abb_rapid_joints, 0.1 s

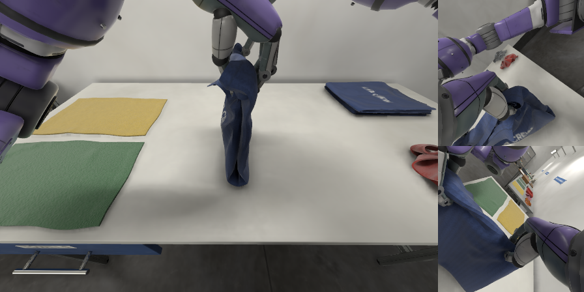R joints 145 28 -84 68 118 -75 -48, 615 -45 1054, 23 0 -97, 5 100 1, 9, tips 18 38 122, 21 63 125, 4 62 124, -12 60 122. L joints 127 23 -50 106 99 -90 -10, 434 -34 1056, 17 0 -99, 6 100 1, 5, tips 15 -40 122, 21 -60 125, 4 -60 124, -13 -57 122. Torso joints 277. Base. Head 0 46. Camera 205 0 1160, 70 0 -72, 0 -100 0
T_ROB_R: MoveAbsJ [144.8,27.6,-83.9,67.8,118.5,-74.7,-47.6], vmax, fine, tool0;
T_ROB_R: g_MoveTo 9.2;
T_ROB_R: Set_thumb [17.6,38.3,122.3];
T_ROB_R: Set_index [21.2,62.9,125.1];
T_ROB_R: Set_middle [4.0,62.0,124.2];
T_ROB_R: Set_ring [-12.3,59.6,121.6];
T_ROB_L: MoveAbsJ [126.9,22.7,-50.5,105.8,99.4,-90.4,-9.7], vmax, fine, tool0;
T_ROB_L: g_MoveTo 4.6;
T_ROB_L: Set_thumb [15.5,-40.2,122.4];
T_ROB_L: Set_index [21.0,-59.9,125.0];
T_ROB_L: Set_middle [4.3,-59.8,124.4];
T_ROB_L: Set_ring [-13.0,-57.5,121.8];
Set_torso [276.8];
Set_base [0.0,0.0,0.0];
Set_head [-0.1,45.8];

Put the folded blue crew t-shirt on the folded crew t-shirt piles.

T_ROB_R: MoveAbsJ [146.8,28.3,-84.4,65.5,120.0,-76.4,-51.9], vmax, fine, tool0;
T_ROB_R: g_MoveTo 0.0;
T_ROB_R: Set_thumb [17.2,52.5,116.5];
T_ROB_R: Set_index [20.3,51.6,121.3];
T_ROB_R: Set_middle [4.2,58.4,122.9];
T_ROB_R: Set_ring [-12.6,59.1,121.6];
T_ROB_L: MoveAbsJ [129.8,19.3,-51.4,103.2,96.9,-89.8,-7.9], vmax, fine, tool0;
T_ROB_L: g_MoveTo 0.0;
T_ROB_L: Set_thumb [17.6,-54.5,116.8];
T_ROB_L: Set_index [20.1,-49.7,121.6];
T_ROB_L: Set_middle [4.4,-55.3,122.6];
T_ROB_L: Set_ring [-12.8,-56.0,121.2];
Set_torso [275.4];
Set_base [0.0,-0.1,0.0];
Set_head [-0.2,45.8];
